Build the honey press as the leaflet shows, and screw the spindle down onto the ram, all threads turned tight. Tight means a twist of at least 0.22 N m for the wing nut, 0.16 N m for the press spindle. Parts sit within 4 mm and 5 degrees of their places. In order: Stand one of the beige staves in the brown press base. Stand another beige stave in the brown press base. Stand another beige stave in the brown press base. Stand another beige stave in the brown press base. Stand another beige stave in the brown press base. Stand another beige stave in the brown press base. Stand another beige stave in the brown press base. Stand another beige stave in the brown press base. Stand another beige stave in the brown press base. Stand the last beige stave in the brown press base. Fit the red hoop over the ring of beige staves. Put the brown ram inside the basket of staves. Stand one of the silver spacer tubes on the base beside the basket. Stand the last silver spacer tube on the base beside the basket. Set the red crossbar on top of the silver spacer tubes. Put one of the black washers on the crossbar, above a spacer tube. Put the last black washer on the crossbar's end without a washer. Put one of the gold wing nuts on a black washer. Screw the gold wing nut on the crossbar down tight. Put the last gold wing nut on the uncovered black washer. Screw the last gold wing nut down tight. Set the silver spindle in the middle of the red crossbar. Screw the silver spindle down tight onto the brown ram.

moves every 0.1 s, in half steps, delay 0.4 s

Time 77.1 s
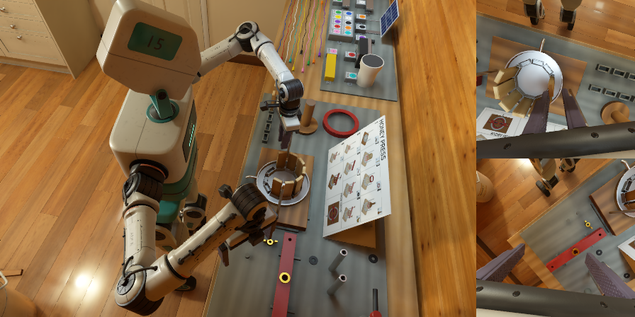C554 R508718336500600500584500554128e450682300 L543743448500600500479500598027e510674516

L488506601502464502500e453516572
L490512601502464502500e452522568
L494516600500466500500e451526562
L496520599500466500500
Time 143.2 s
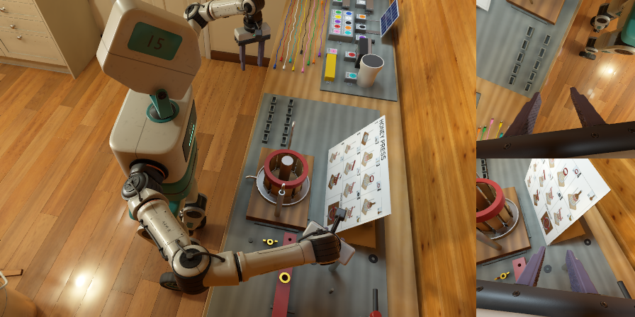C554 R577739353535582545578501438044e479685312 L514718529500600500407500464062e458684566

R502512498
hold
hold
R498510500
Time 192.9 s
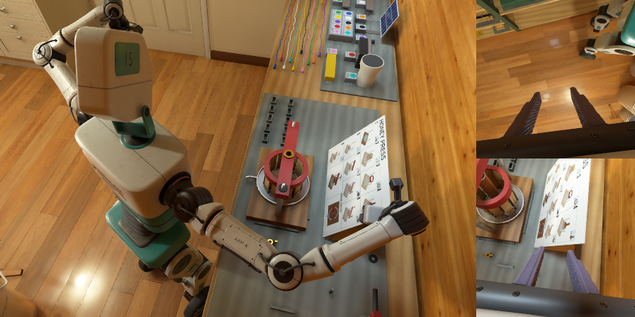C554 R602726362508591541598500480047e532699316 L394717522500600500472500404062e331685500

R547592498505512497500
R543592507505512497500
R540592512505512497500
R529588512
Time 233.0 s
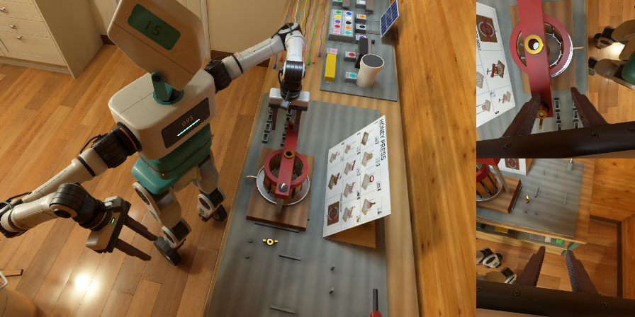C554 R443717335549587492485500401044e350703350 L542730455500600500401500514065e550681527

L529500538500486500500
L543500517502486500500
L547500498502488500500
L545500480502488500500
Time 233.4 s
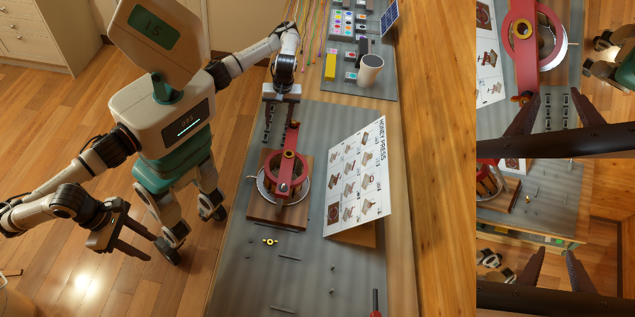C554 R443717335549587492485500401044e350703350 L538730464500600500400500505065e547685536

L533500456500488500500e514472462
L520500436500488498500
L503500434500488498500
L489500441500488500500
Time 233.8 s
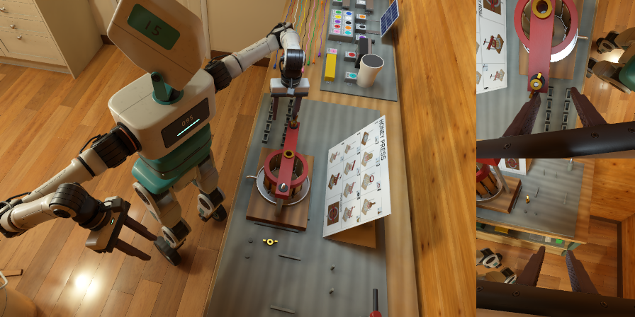C554 R443717335549587492485500401044e350703350 L546730469500600500400500495065e545689540

L470500460498488500500
L456500477498488498500
L454500496500488498500
L458500512500488500500
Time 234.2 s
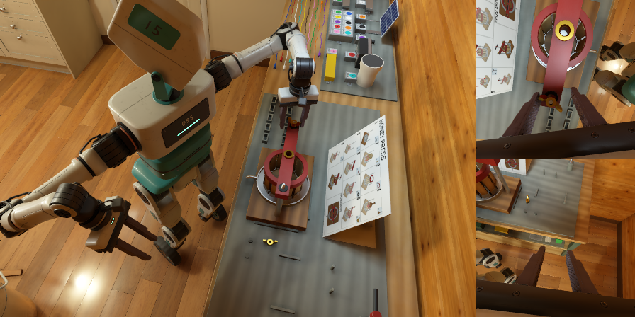C554 R443717335549587492485500401044e350703350 L551730457500600501401500486065e549683530

L468500538498488502500
L478500558498488500500
L495500559500486500500
L511500547502486502500
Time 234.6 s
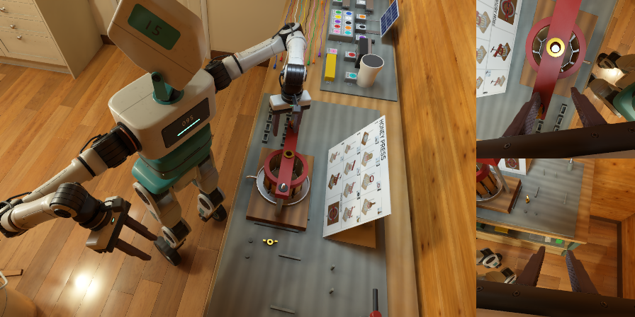C554 R443717335549587492485500401044e350703350 L543730452501600501403501476065e550679524

L531500530502488502500
L547500516500488500500
L551500499500488500500e500498498
L547500479502488500500e506484482
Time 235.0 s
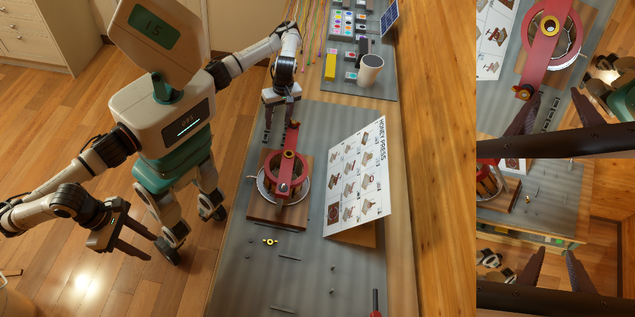C554 R443717335549587492485500401044e350703350 L538730460500600500405500469065e548683534

L538500452502488498500
L531500436500488498500
L513500438500488500500
L491500451500488500500
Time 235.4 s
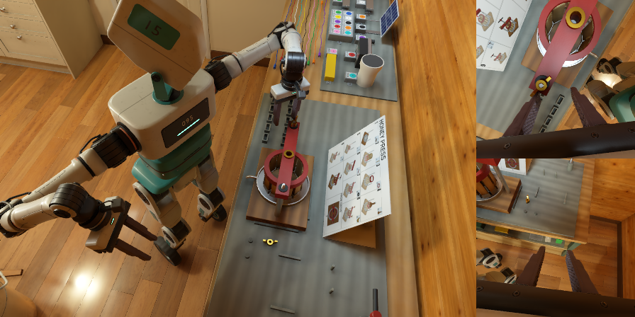C554 R443717335549587492485500401044e350703350 L546730466499600500409499458065e546686537

L469500464498488498500
L457500475498488498500
L454500496500488500500
L455498520500488500500
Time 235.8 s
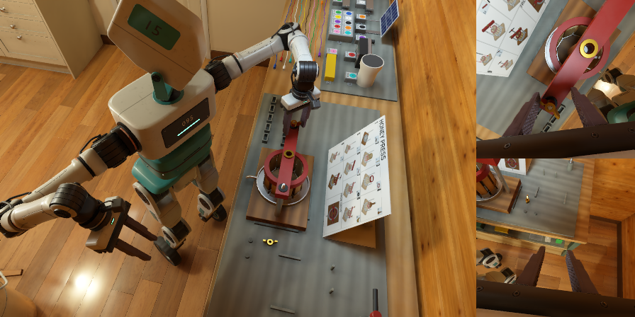C554 R443717335549587492485500401044e350703350 L553730454499600501414500450065e550681526

L460498540498488500500e488506540
L471500552498488500500e484510549
L493500551500486502500
L516500542502486502500
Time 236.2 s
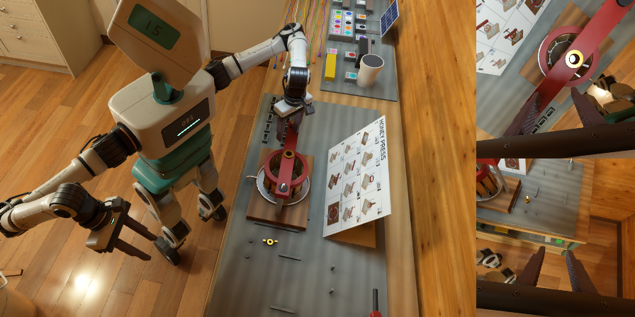C554 R443717335549587492485500401044e350703350 L545730449500600501419500442065e551678522

L534502531502488500500
L546500520502488500500
L554500496500488500500
L557500471500488500500
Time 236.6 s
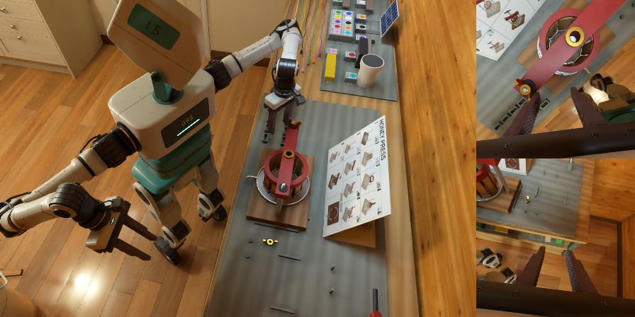C554 R443717335549587492485500401044e350703350 L539730457500600499424500435065e548681531

L549500454500488500500
L535500457500488498500
L509500502
L488500546
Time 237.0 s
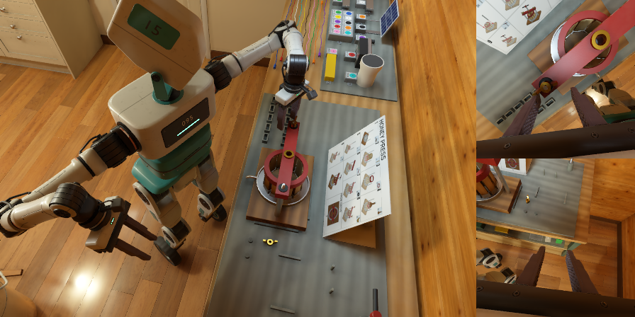C554 R442717335549587492485500401044e350703350 L548730462500600500431500427065e547684534

L487500542
hold
L498500498
hold
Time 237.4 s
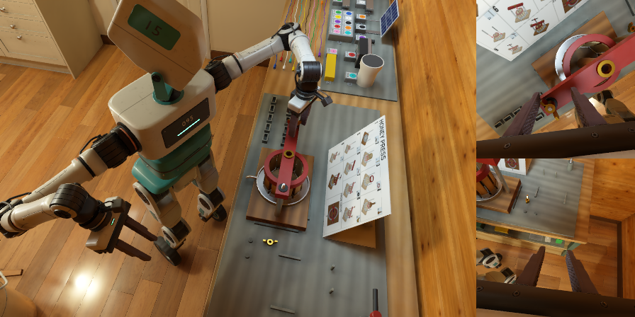C554 R443717335549587492485500401044e350703350 L555730456500600500437500422065e549682529

L500500500500500502460
L500500502500500502460e498492498
L500500500500500500460
hold
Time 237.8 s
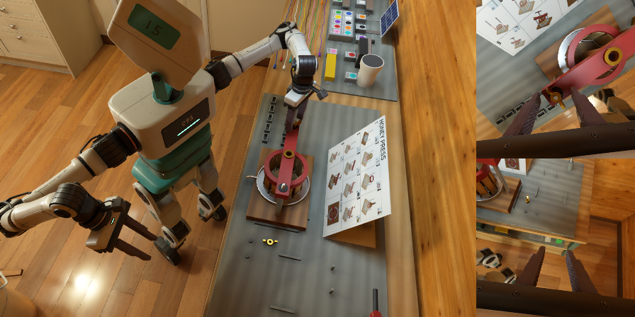C554 R443717335549587492485500401044e350703350 L554730462500600499437500422065e548684534

L500500500500500500460
L500500500500500500460
hold
hold
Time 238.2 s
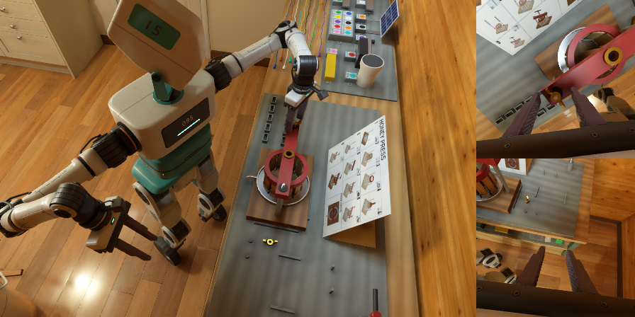C554 R443717335549587492485500401044e350703350 L553730462500600500437500422063e547683534

L500500500500506500500
L500500500500540500500
L500500500500576500500
L500500500500592500500
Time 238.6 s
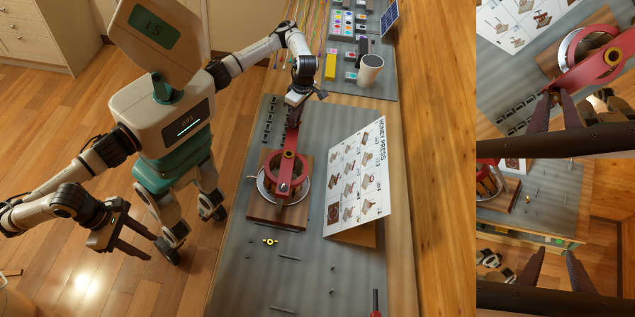C554 R443717335549587492485500401044e350703350 L554730462500600500437500422021e547683534

L500500500500596500500
L500500500500596500500e500500500
L500500500500594500500
L502500500500594500500
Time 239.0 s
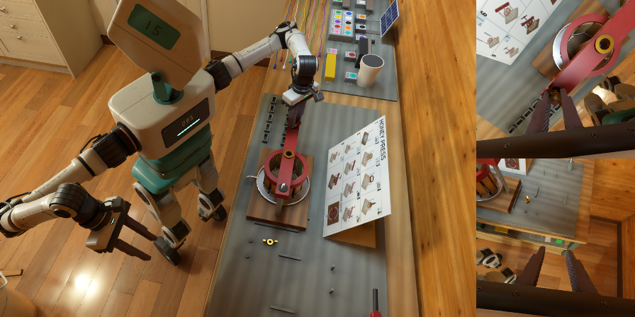C554 R443717335549587492485500401044e350703350 L553730462500600500417500444021e548684534

L502500500500592500500
L502500502500572500500
L502500502500550500500
L504500499500542500500
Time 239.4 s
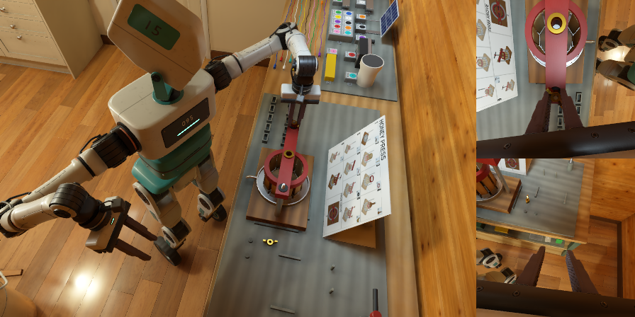C554 R443717335549587492485500401044e350703350 L553730462500600500401500514021e548685533

L504500499500538500500e498494500
L504500499500526498500
hold
hold
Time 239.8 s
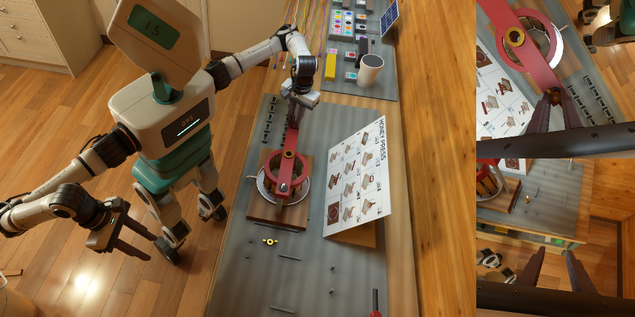C554 R442717335549587492485500401044e350703350 L553730462500600500423500563021e549687533

L500500500500500500500
hold
hold
hold
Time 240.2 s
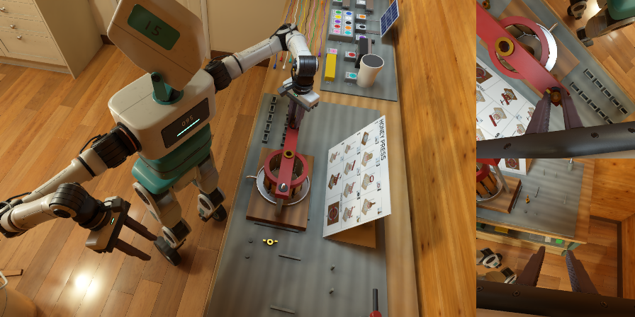C554 R443717335549587492485500401044e350703350 L553730462499600500434499575021e548686533

L502500500500500500513
hold
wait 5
L500490500500504498500
L500476500
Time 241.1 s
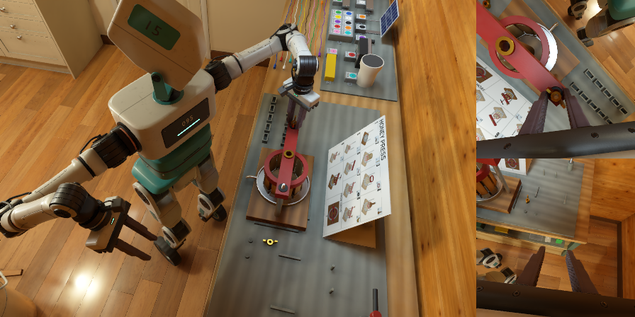C554 R443717335549587492485500401044e350703350 L553730462499600500434499575034e549686533

L500450498500494500500
L501426494498484502500
L496410484497476503500e496452472
L492402475497468503500e485430469
L489404459497464503500e475414463
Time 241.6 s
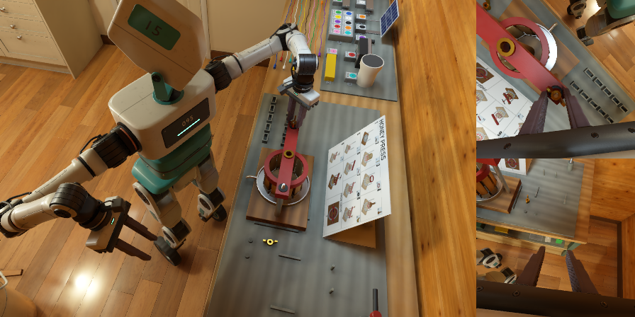C554 R443717335549587492485500401044e350703350 L553728462500600500435500576034e548685533

L486412448497464503500e469414456
L483422434497464503500e473426443
L482432422494464501500e479440433
L478444413494464501500e479450427
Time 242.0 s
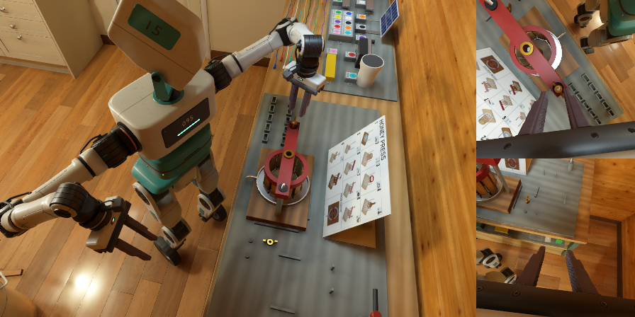C554 R443717335549587492485500401044e350703350 L553709458498600498423500564034e547674527

L477458407494464501500e476456423
L475474401494464501500
L475486397494464499500
L475502397494464499500
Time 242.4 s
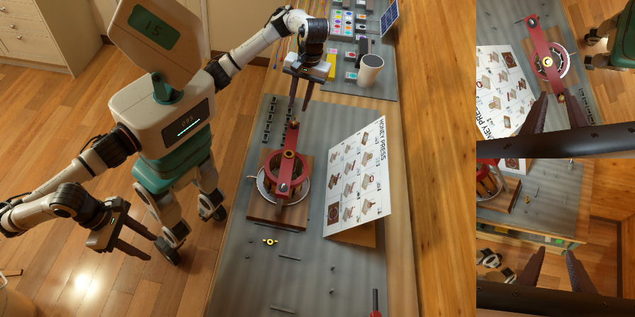C554 R443717335549587492485500401044e350703350 L549691444497600494408500539034e541658514

L475516399494464499500
L476532403494464499500
L477544407492464500500e479496443
L481554414491464498500e483502451
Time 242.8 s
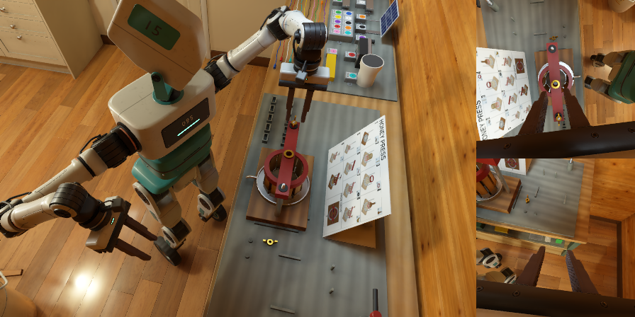C554 R443717335549587492485500401044e350703350 L544684422499599490401500512034e536649496

L482564422493464497500e493512450
L482574428493464497500
L483580434493464497500
L487586443493464497500
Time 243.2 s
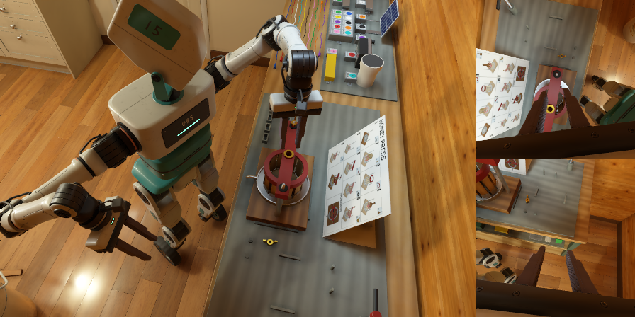C554 R443717335549587492485500401044e350703350 L538690400502599486401500484034e531648481

L488590449493464497500
L490594457493464497500
L492598463495464497500
L493598469495464497500
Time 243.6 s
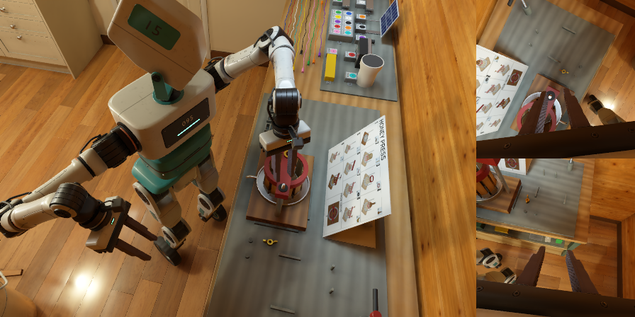C554 R443717335549587492485500401044e350703350 L534706384508598484410500457034e529651469

L494600475495464495500e480520457
L496602482495464495500e477522454
L496602484495464495500
L499602488497464495500e492546455
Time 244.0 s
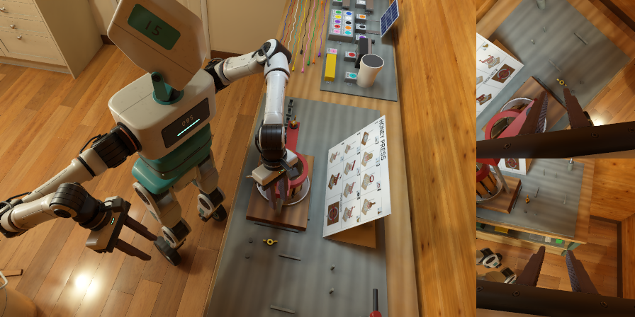C554 R443717335549587492485500401044e350703350 L533725375514598483423500436034e528656460

L501604494497464497500e509564459
L501598496497468497500e520574469
L500590498497474497500e516574472
L500572500497484497500e512558481
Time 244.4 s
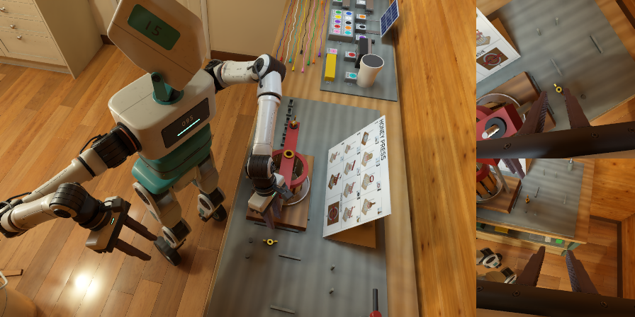C554 R443717335549587492485500401044e350703350 L531750369523596486446500416034e523661450

L500550500e512542491
L500534500e509530496
L502524502500500500500
L500514500
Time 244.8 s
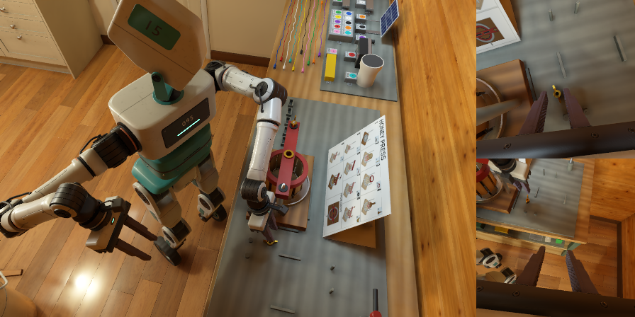C554 R443717335549587492485500401044e350703350 L531772368528595491468500405034e526677442

hold
hold
hold
L500508500
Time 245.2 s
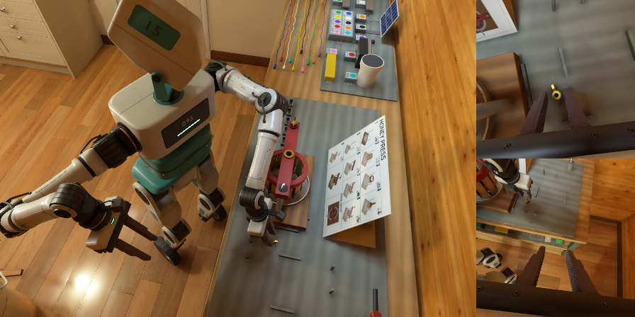C554 R443717335549587492485500401044e350703350 L532781368530595491471500404034e528684440

L500518500
L500528502500498500500
L500532502e505526497
L500528500e507530496
L500520500e505524497
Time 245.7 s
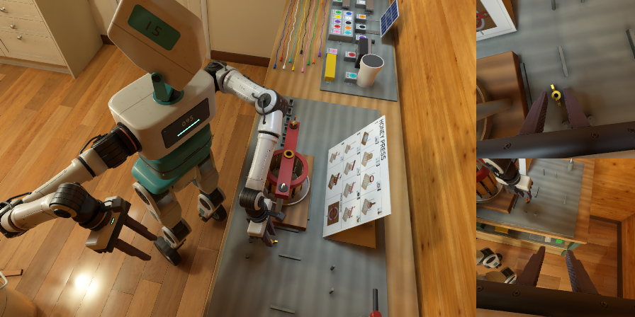C554 R443717335549587492485500401044e350703350 L531782368530595491471500404034e528685440

L500510500
hold
hold
L500500500500500500466
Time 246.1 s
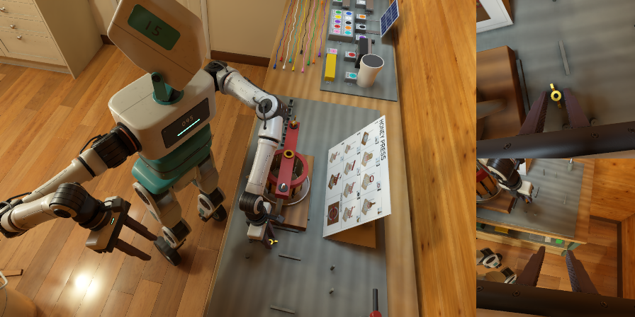C554 R443717335549587492485500401044e350703350 L531789368530595491472500404034e528690439

hold
hold
hold
hold
hold
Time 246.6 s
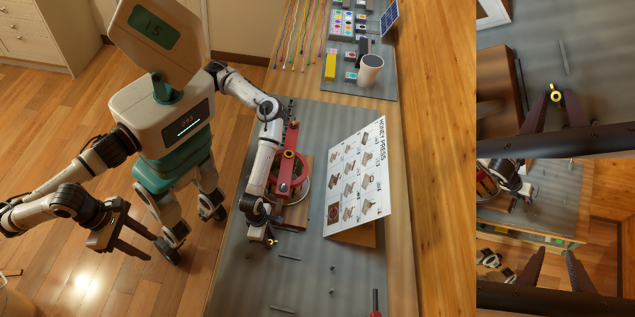C554 R443717335549587492485500401044e350703350 L531790368530595491472500404034e529692439

L500498500
L500488500
L500472500
L500448500
L500426500
L498408498
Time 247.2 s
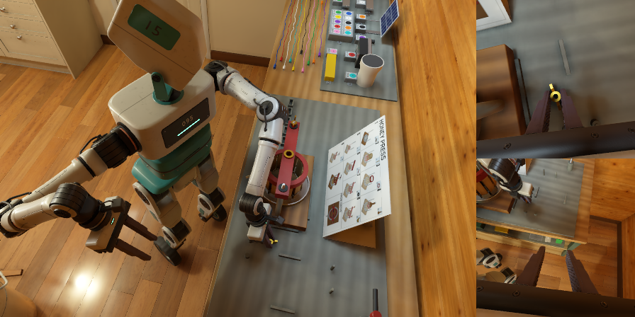C554 R443717335549587492485500401044e350703350 L531790368530595491472500404021e529692439

L496400499
L490398502
L487398505
L491400514500502500500
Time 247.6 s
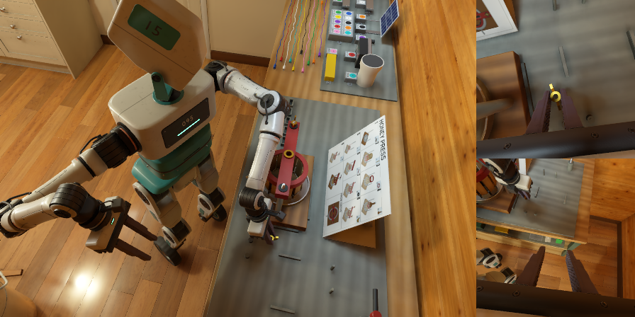C554 R443717335549587492485500401044e350703350 L531779368530595491471500404021e529685441

L495402524500506500500
L504406536502508502500
L515412548502510500500
L525422556500510500500
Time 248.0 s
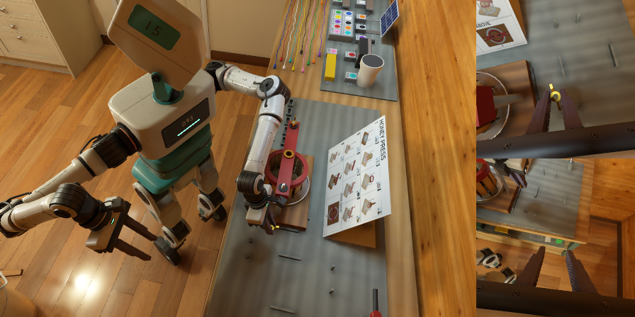C554 R443717335549587492485500401044e350703350 L529756369530595491471500404021e528674445

L531430563500510500500
L535442564502508502500
L534454560502506502500e519478565
L526478541e513488546
